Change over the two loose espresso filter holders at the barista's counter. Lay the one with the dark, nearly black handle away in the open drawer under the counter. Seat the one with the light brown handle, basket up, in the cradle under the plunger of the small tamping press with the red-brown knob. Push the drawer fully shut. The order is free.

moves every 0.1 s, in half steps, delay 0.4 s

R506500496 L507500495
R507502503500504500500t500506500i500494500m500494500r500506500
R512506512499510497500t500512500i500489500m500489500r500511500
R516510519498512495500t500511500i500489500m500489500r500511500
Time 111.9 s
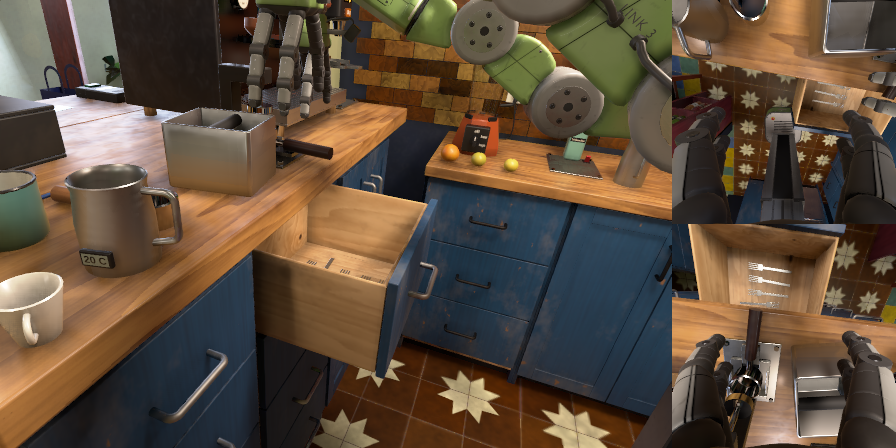C527 R488536443500600500477500403126t518426647i518574647m482574647r482426647e560501426 L486522390500600500522500597126t518574647i518426647m482426647r482574647e549486352

R515512520498512495500t500509499i500490499m500490499r500510499
R515514520500514496500t500506500i500489500m500489500r500511500
R513514519499512497500t500505500i500489500m500489500r500511500
R514516518497510496500t500505500i500488500m500488500r500512500
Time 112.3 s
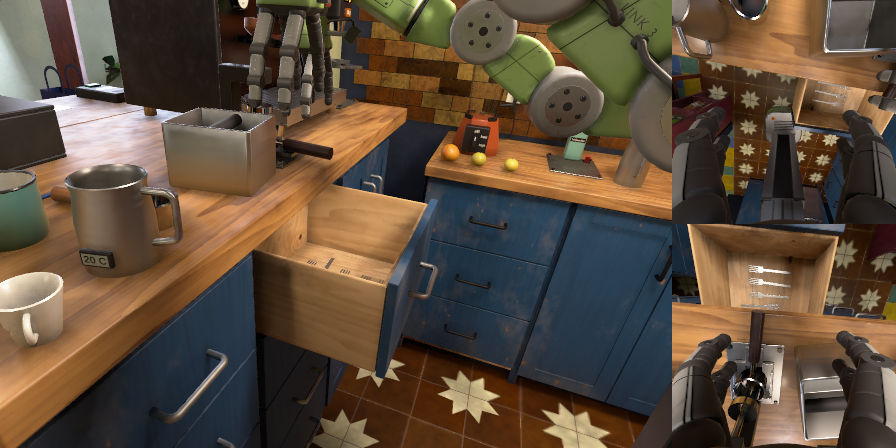C527 R489537445501600499473500404114t518435647i518565647m482565647r482435647e560501427 L486522389500600500522500597126t518574647i518426647m482426647r482574647e549486352

R515516516499510497500t500507500i500489500m500489500r500511500
R514518513499510497500t500508500i500489500m500489500r500511500
R513520511499508497500t500508500i500495500m500495500r500505500
R511520510499506497500t500509500i500495500m500495500r500505500
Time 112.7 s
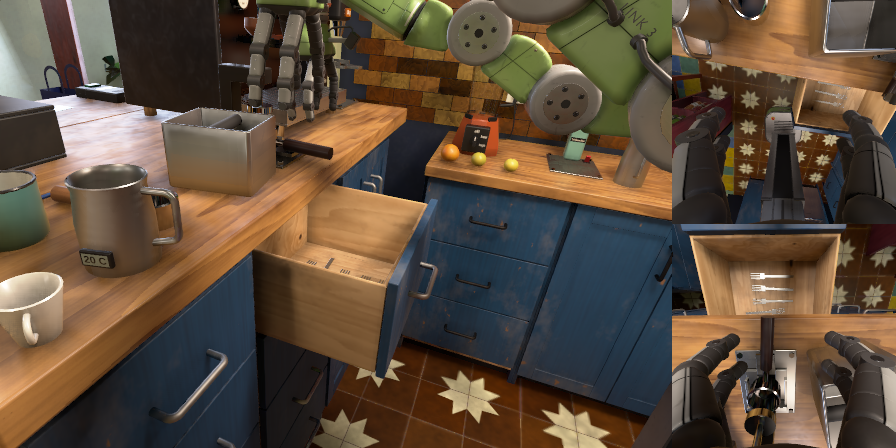C527 R491541451505600497463499407090t518444647i518550647m482550647r482450647e559502431 L486522390500600500522500597126t518574647i518426647m482426647r482574647e549486352

R511522510501504498500t500509500i500496500m500496500r500504500
R510522507501504498500t500499500i500499500m500499500r500501500
R510522507t500507499i500483497m500483497r500517497
R509520504t500503500i500498500m500498500r500502500
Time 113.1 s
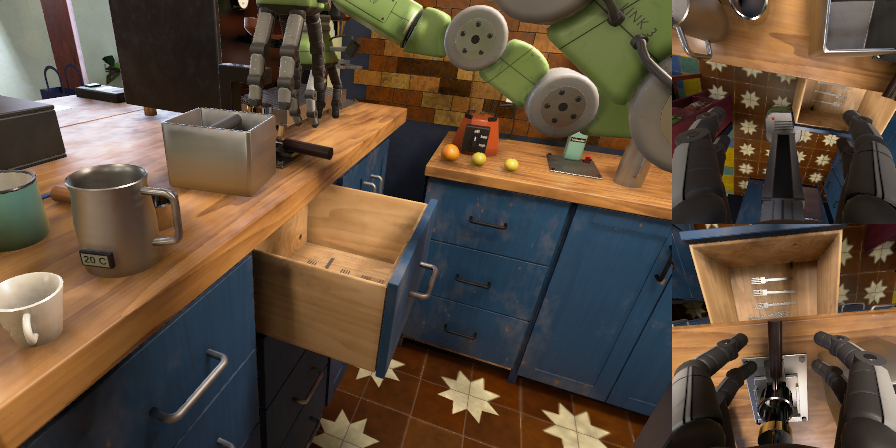C527 R493544454507600496458500409072t518453647i518541647m482541647r482459647e560504432 L486522390500600500522500597126t518574647i518426647m482426647r482574647e549486352

R508520502t500505500
R507514499
hold
hold
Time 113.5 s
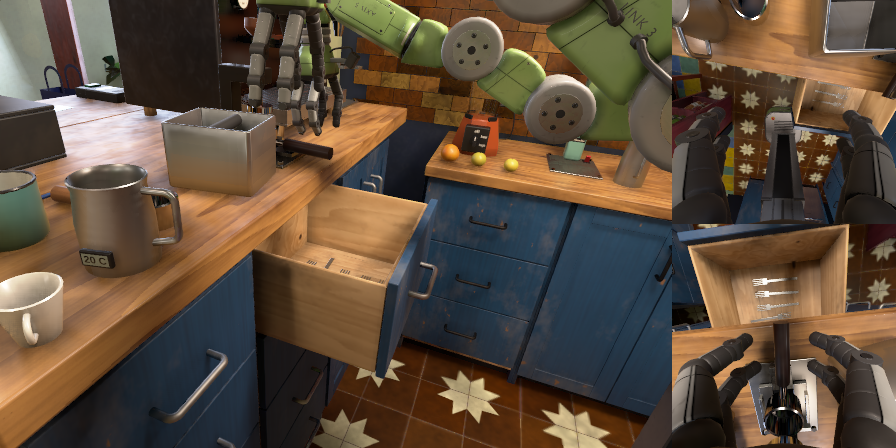C527 R494550456508600496456500410056t518460646i518532646m482532646r482468646e560508434 L486522390500600500522500597126t518574647i518426647m482426647r482574647e549486352

R506498496
hold
R506504496t500503500i500496500m500496500r500504500
R506524496t500505500i500495500m500495500r500505500
R507542495t500508500i500492500m500492500r500508500
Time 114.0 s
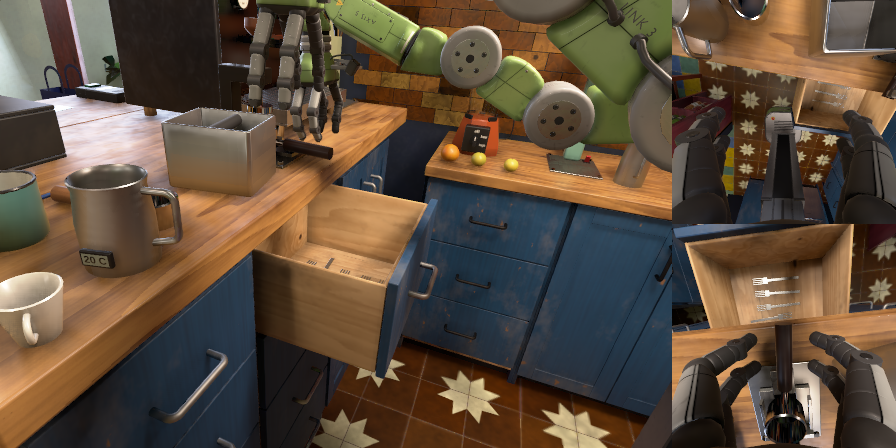C527 R494552457508600496456500410058t518463647i518537647m482537647r482463647e560511434 L486522390500600500522500597126t518574647i518426647m482426647r482574647e549486352

R507546495t500511500i500488500m500488500r500512500 L504502495
R507538495t500512500i500488500m500488500r500512500
R506520496t500512500i500487500m500487500r500513500
R506504496t500507500i500494500m500494500r500506500
Rt500510497i500486495m500486495r500514495
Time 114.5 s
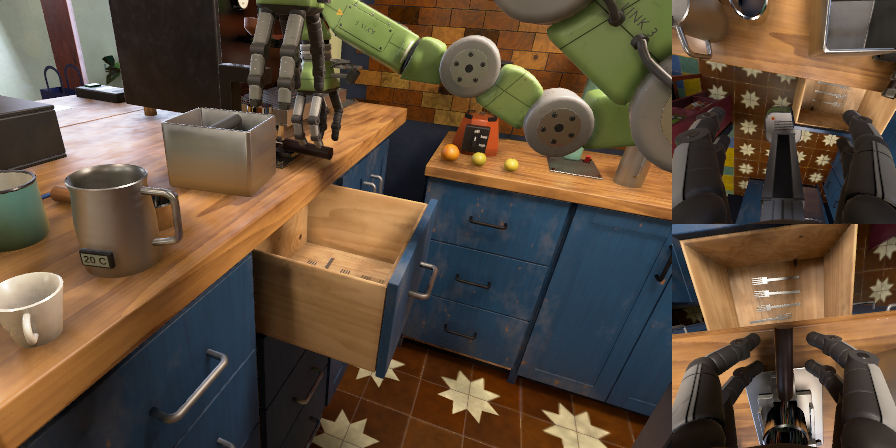C527 R494558457508600496456500410046t518469647i518531647m482531647r482469647e560518434 L486522390500600500522500597126t518574647i518426647m482426647r482574647e549486352

Rt500520490i500470485m500470485r500530485
Rt500530483i500457473m500458473r500542473
Rt500530483i500457473m500458474
R506494496t500529484 L507500495
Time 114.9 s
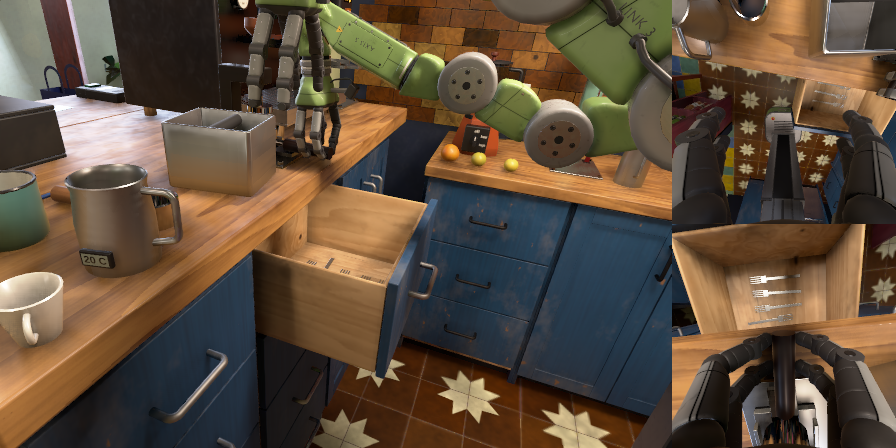C527 R495562457508600496456500410024t518480647i518520647m482520647r482480647e561521434 L486522390500600500522500597126t518574647i518426647m482426647r482574647e549486352

R508492493r500540475
R508492493
hold
hold
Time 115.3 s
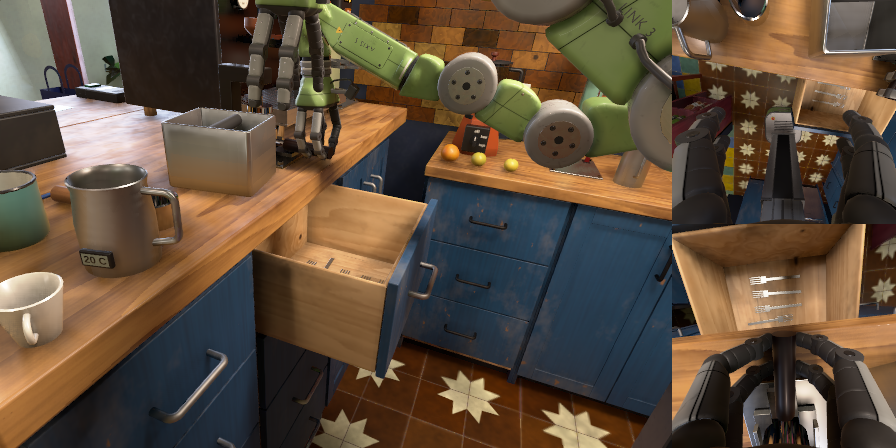C527 R495563456508600496456500410019t518483645i518518646m482517646r482483645e561521434 L486522390500600500522500597126t518574647i518426647m482426647r482574647e549486352

hold
R506494496503502504500
R507492495504502506500
R509490491505500509500
R515488487506500512500
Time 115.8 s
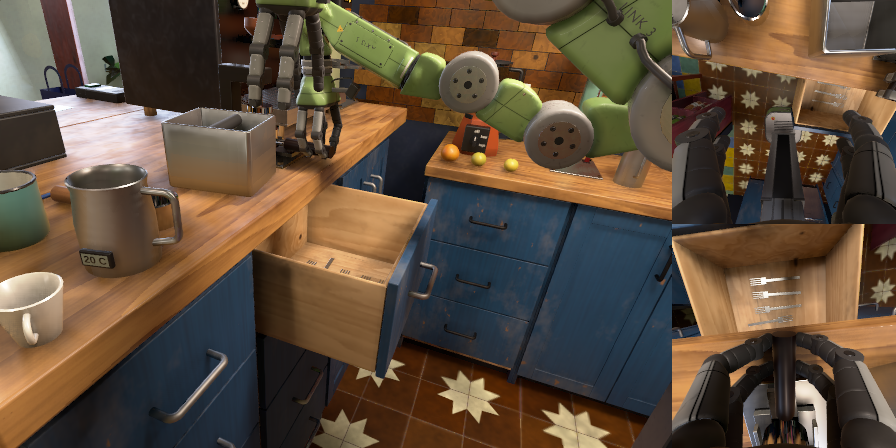C527 R495562456508600496456500410019t518483645i518518646m482517646r482483646e561521434 L486522390500600500522500597126t518574647i518426647m482426647r482574647e549486352

R535492482506500512500
R553498477506500512500t500519489i500472482m500471481r500530481
R564502473506498512500t500519490i500473483r500529482
R556500476505498509500t500493506i500510507m500509506r500491506
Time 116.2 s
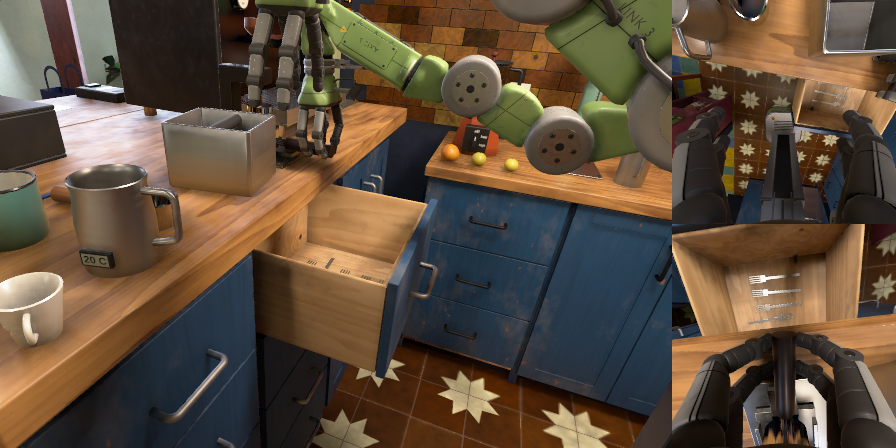C527 R496562456505600498455500411019t518483645i518518646m482517646r482483645e563523433 L486522390500600500522500597126t518574647i518426647m482426647r482574647e549486352

R528500487503500504500t500501501i500495500m500494499r500505499
Rt500494504i500509505m500508504r500492504
Rt500496502i500508503
R499500497500500500500 L502502496
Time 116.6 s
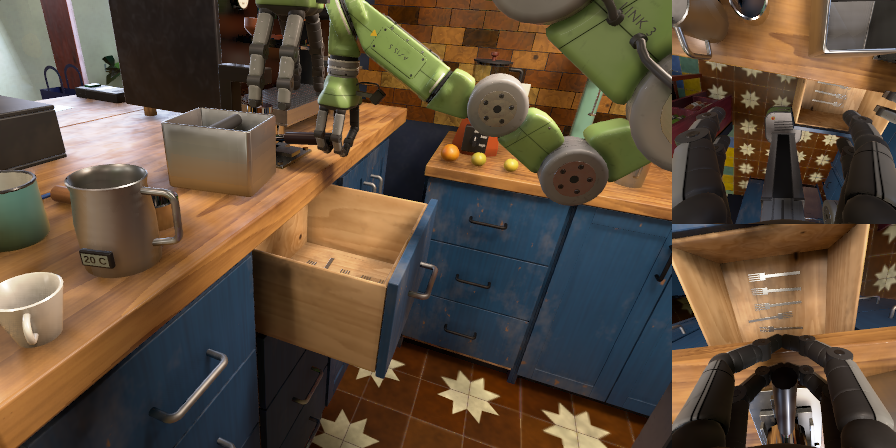C527 R505561452495600502455500410000t518494642i518503641m482505641r482496641e576530428 L486522390500600500522500597126t518574647i518426647m482426647r482574647e549486352

Rm500503501
R505494498t500497500i500503500m500503500r500497500
R505482498501500503500t500492500i500508500m500508500r500492500
R503472499503500504500t500487500i500513500m500513500r500487500
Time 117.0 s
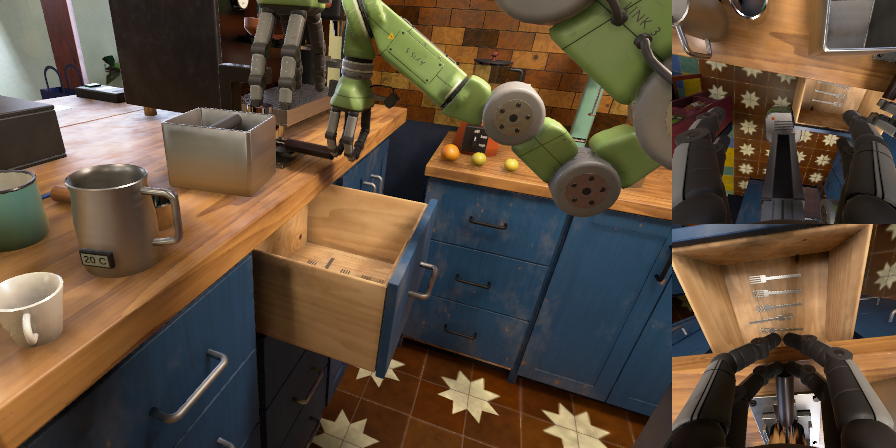C527 R508561450493600503456500410007t518488647i518511646m482512646r482488646e579532426 L486522390500600500522500597126t518574647i518426647m482426647r482574647e549486352

R492470503501500503500t500484500i500517500m500516500r500483500
R481474507499500502500t500488500i500514500m500513500r500486500
R469486514496500500500t500493500
R460496519492500498500
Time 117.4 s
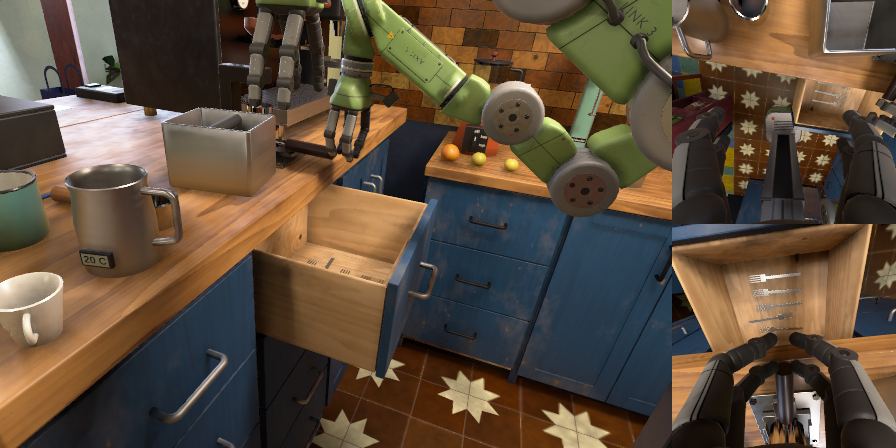C527 R508559451492600504456500410019t518482647i518517647m482517647r482483646e579530426 L487521390500600500522500597126t518574647i518426647m482426647r482574647e549486352

R457500519493500497500r500499500
R457500519493500497500
R459500520492500498500
R462500519492500498500
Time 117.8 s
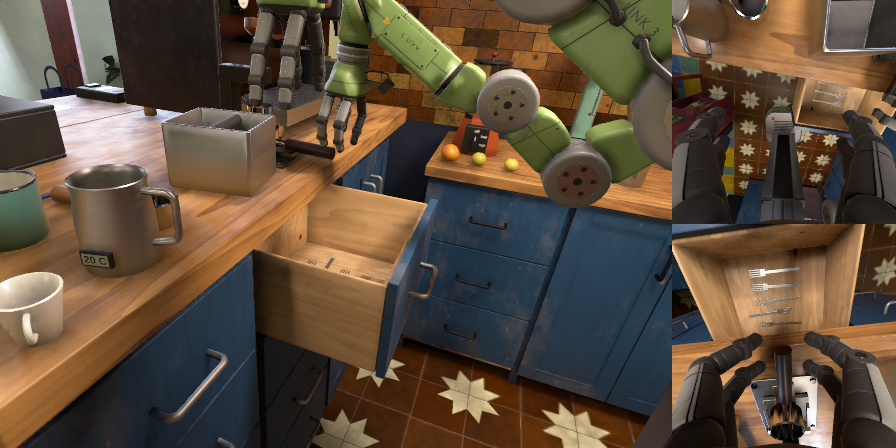C527 R504555453491600503456498410048t518468647i518532647m482531647r482468647e575527429 L487522390500600500522500597126t518574647i518426647m482426647r482574647e549486352

R466500515494500499500
R475498510496500500500
R487498505
hold
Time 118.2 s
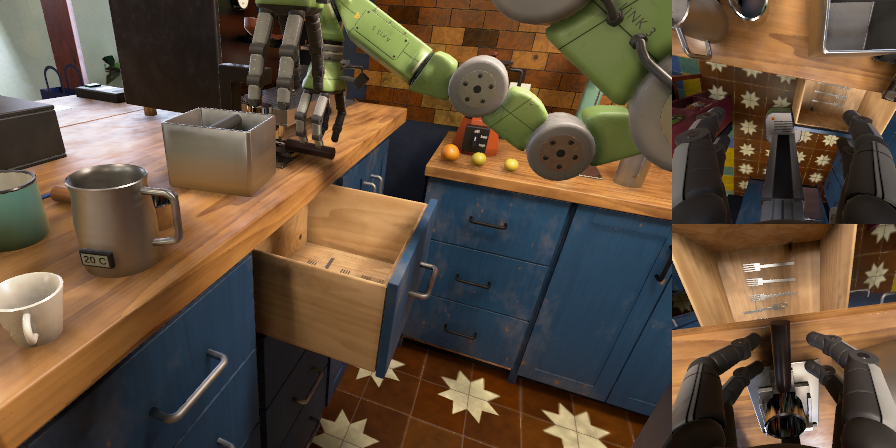C527 R493556457495600496455494411050t518467647i518533647m482533647r482467647e564522435 L486522390500600500522500597126t518574647i518426647m482426647r482574647e549486352

hold
hold
hold
hold
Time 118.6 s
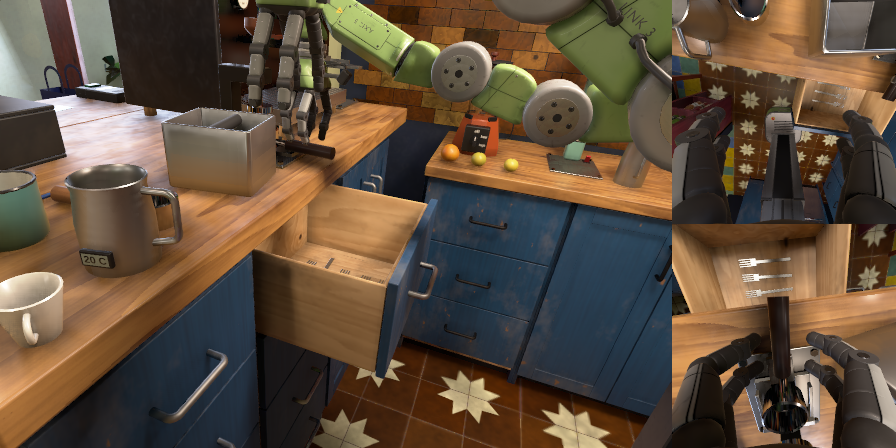C527 R487556460497600492455491411050t518467647i518533647m482533647r482467647e558517438 L486522390500600500522500597126t518574647i518426647m482426647r482574647e549486352

R507500495
R509502495
hold
hold
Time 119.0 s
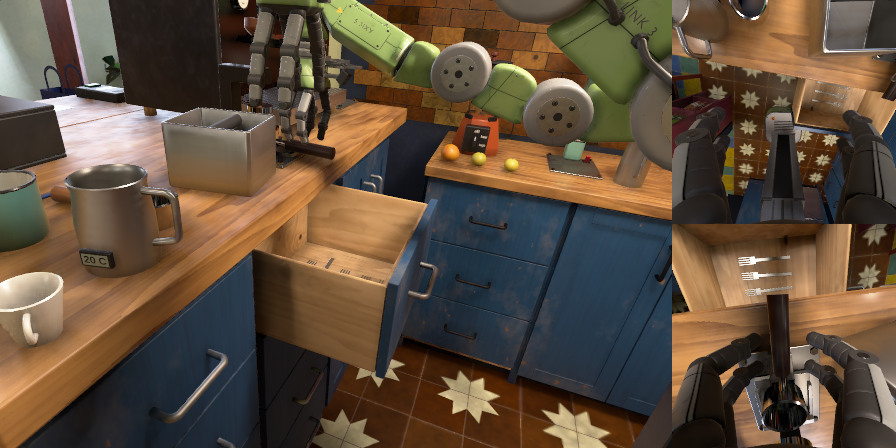C527 R487556460496600492455491411050t518467647i518533647m482533647r482467647e558518438 L487521390500600500522500597126t518574647i518426647m482426647r482574647e549486352

hold
R504512495500498500500t500501500i500499500m500499500r500501500e500500500
R504528497t500508498i500488498m500489498r500511498e500508500
R503530499500498500500t500503500i500498500m500498500r500502500e500516500
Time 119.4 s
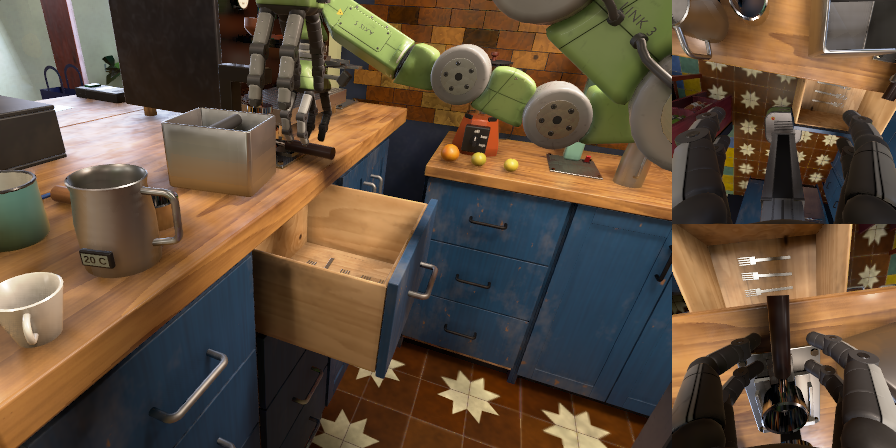C527 R487556460496600492455491411050t518467647i518533647m482533647r482467647e558518438 L486522390500600500522500597126t518574647i518426647m482426647r482574647e549486352

R504522500t500506500i500495500m500495500r500505500e497516501
R505512498t500509501i500493501m500492501r500508501
Rt500512500i500488500m500489500r500511500
Rt500511500i500488500m500488500r500512500
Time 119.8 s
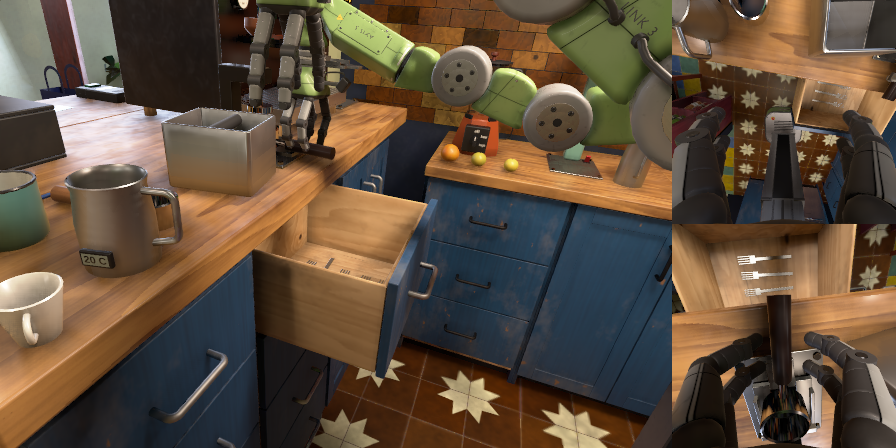C527 R487560460497600492456491411040t518471646i518528646m482528646r482472646e559519438 L486522390500600500522500597126t518574647i518426647m482426647r482574647e549486352

Rt500501500i500494500m500495500r500505500
Rt500507497i500490496m500491496r500509497
Rt500520491i500473487m500474487r500526488
Rt500531484i500460476m500460476r500540476
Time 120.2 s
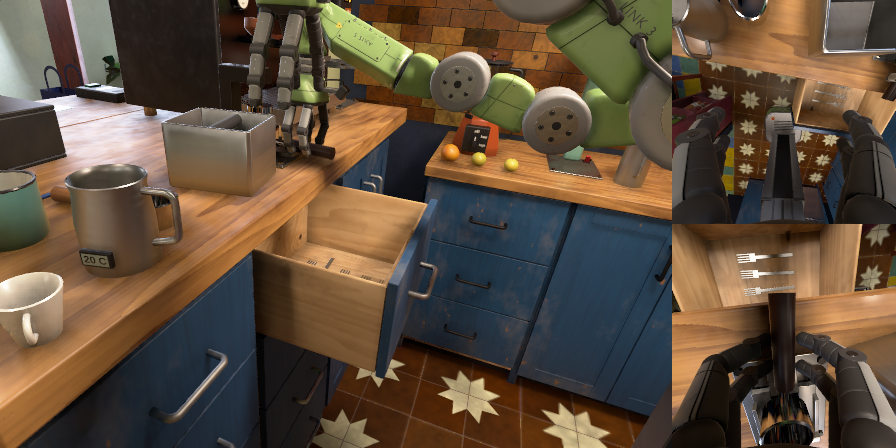C527 R487563461497600492457491410023t518481647i518520647m482520647r482481647e559522438 L486522390500600500522500597126t518574647i518426647m482426647r482574647e549486352

Rt500532482i500458473m500458474r500542473
R507486495i500458473m500458474
R509472491
R520470485
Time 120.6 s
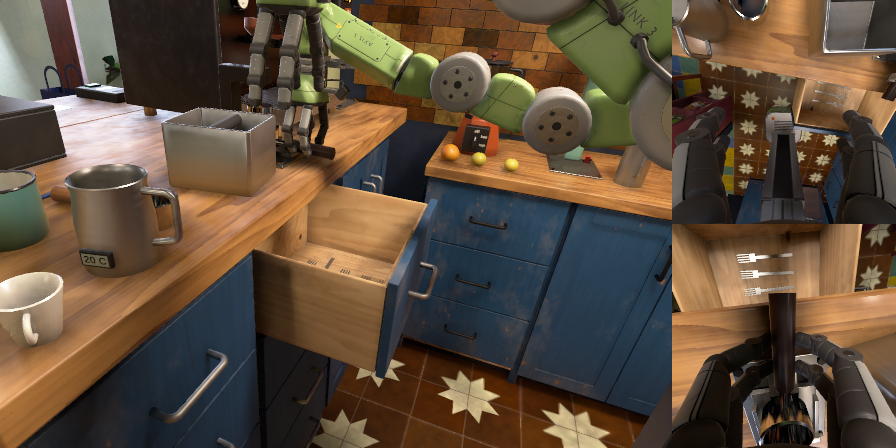C527 R487563461497600492456491410020t518483646i518518646m482518646r482482646e559522438 L486522390500600500522500597126t518574647i518426647m482426647r482574647e549486352

R541480480501498503500t500519489i500473483m500472482r500527483
R557494474501498503500t500490505i500510506m500509505r500491506
R552494479t500497502i500500502m500499501r500500502
R530498488500500500500t500492504i500509505m500508504r500491504
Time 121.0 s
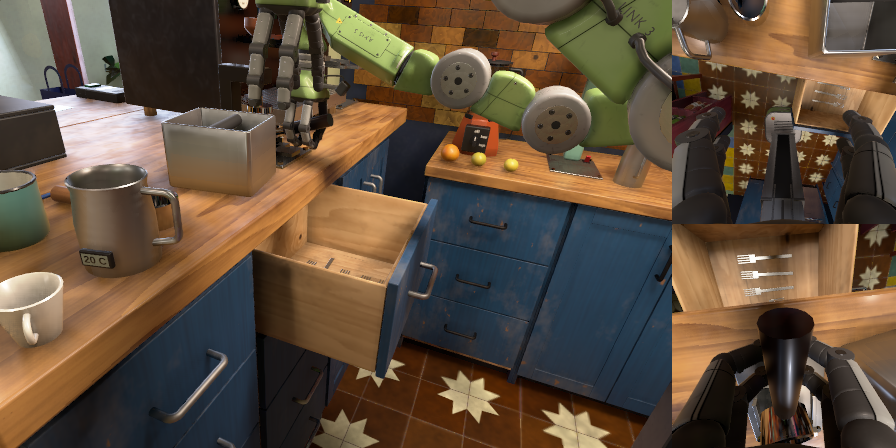C527 R487560460496600492456491410000t519495641i518504640m482505641r482496640e559520438 L486522390500600500522500597126t518574647i518426647m482426647r482574647e549486352

Rt500496502r500495502
R502498496t500497502m500506502r500495502
Rm500503501r500499501
Rm500501501
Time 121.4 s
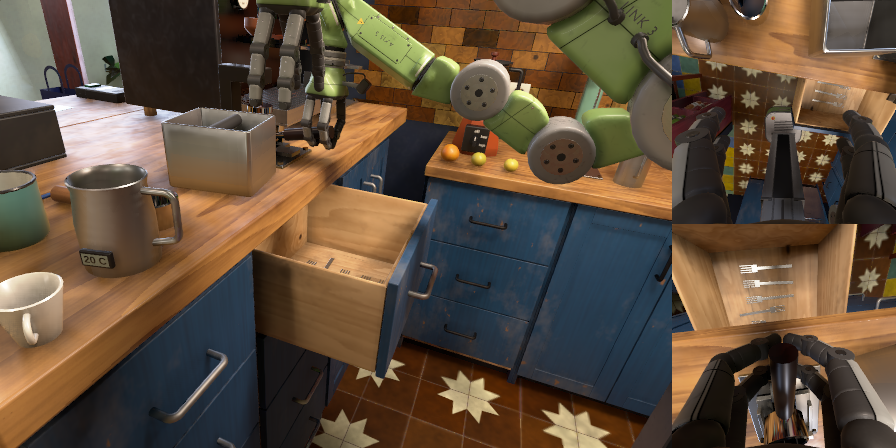C527 R497558457494600492457491410002t519490644i518507644m482509644r482491645e568524435 L487521390500600500522500597126t518574647i518426647m482426647r482574647e549486352

hold
Rt500499500i500501500m500499500r500501499
R504500495t500493500i500508500m500505499r500495499
R504506495t500487500i500515500m500512499r500488499
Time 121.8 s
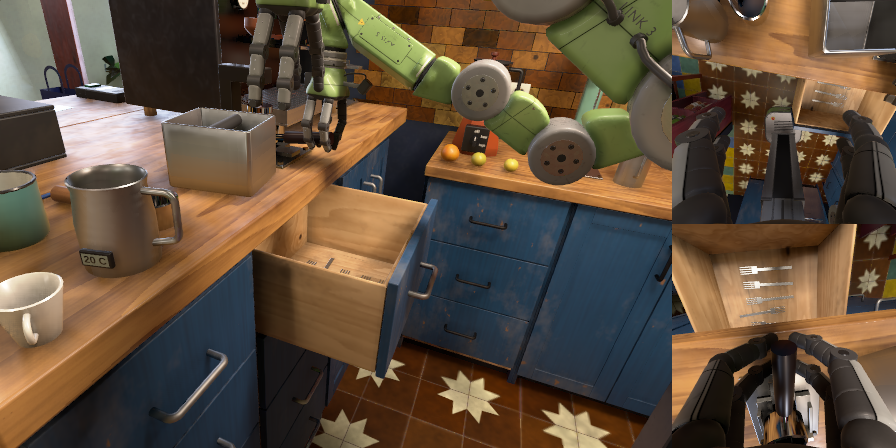C527 R496559457495600492457491410011t519486646i518513647m482516647r482484648e567524435 L486522390500600500522500597126t518574647i518426647m482426647r482574647e549486352

R504508497t500485500i500519499m500518498r500483498
R504508497t500488500i500514499m500513499
R504510497t500495500i500505500m500505500r500495500
R504508497m500499500
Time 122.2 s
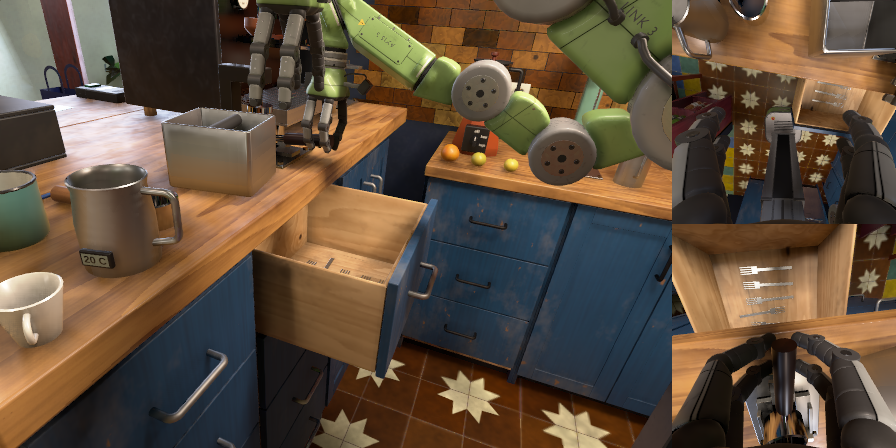C527 R497559456495600492457491410021t519482647i518518647m482519647r482480647e567524435 L487521390500600500522500597126t518574647i518426647m482426647r482574647e549486352

R504506497i500498500r500502501
Ri500498500
R496500500
R485498504
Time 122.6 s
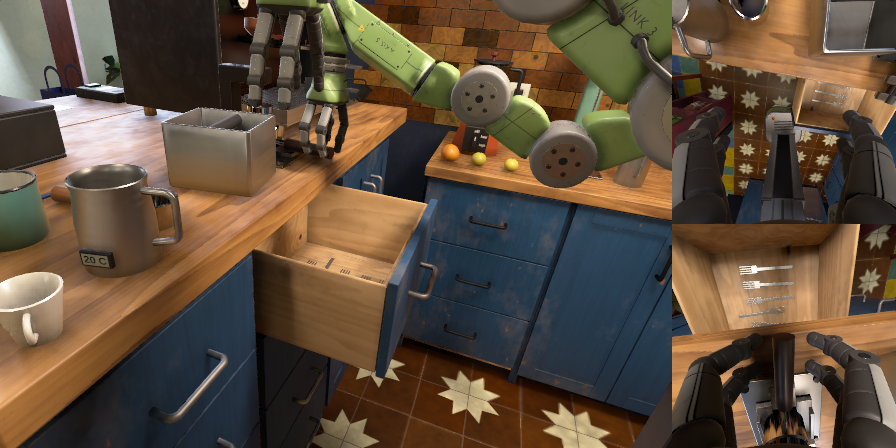C527 R497561456495600492457491410049t519469647i518533647m482533647r482467646e567526435 L486522390500600500522500597126t518574647i518426647m482426647r482574647e549486352

R479498508498500499500
R477498511
R477496511
R478496509
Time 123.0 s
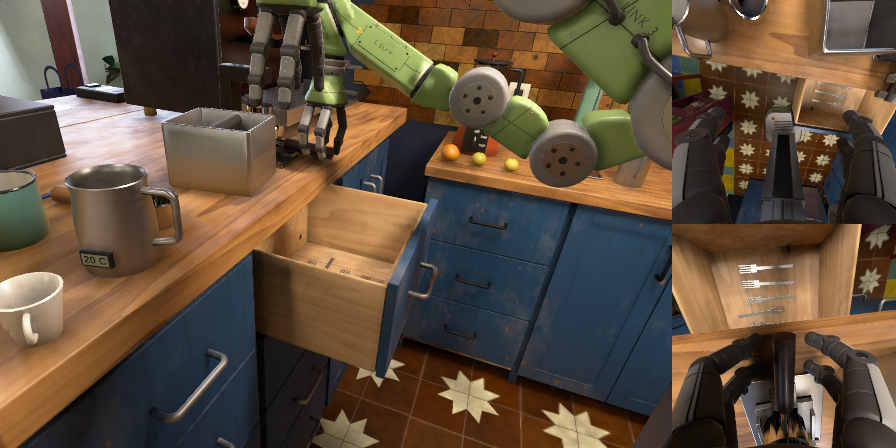C527 R495562457495600492457491410046t519469647i518531647m482531646r482469647e567527435 L487521390500600500522500597126t518574647i518426647m482426647r482574647e549486352

R479496508
R481496507499502502500
R490498502
hold
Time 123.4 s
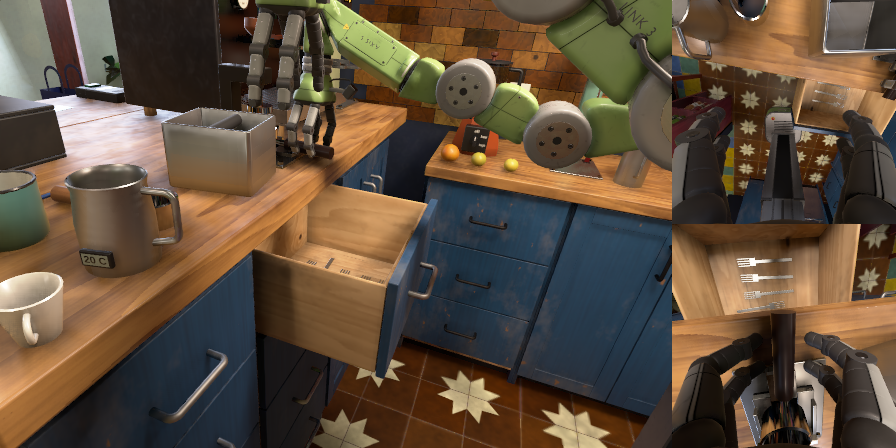C527 R489562460496600491457490410046t519469647i518531647m482531646r482469647e561524438 L486522390500600500522500597126t518574647i518426647m482426647r482574647e549486352

hold
R506498496
Rt500501500i500499500m500499500r500501500
R506498496t500505500i500495500m500495500r500505500
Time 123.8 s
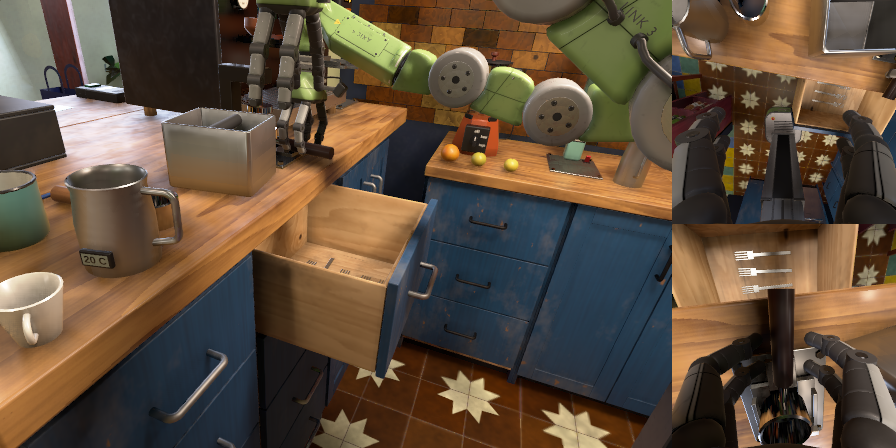C527 R485562462495599490457489411046t519469647i518531647m482531646r482469647e558520439 L486522390500600500522500597126t518574647i518426647m482426647r482574647e549486352

R505498498t500505500
Rt500505500i500495500m500495500r500505500
Rt500505500i500495500m500495500r500505500
Rt500505500i500495500m500496500r500505500
Rt500505500i500495500m500496500r500505500
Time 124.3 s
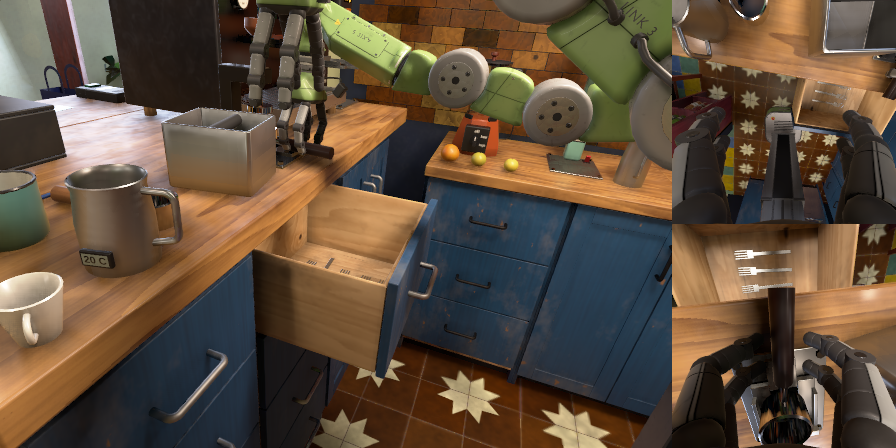C527 R485562462495599491457489411041t519472647i518528647m482529646r482471647e558520439 L486522390500600500522500597126t518574647i518426647m482426647r482574647e549486352

Rt500505500i500495500m500496500r500505500
Rt500505500i500495500m500496500r500505500
Rt500500499i500498500m500496500r500505500
Rt500499500i500500499m500499501r500501500
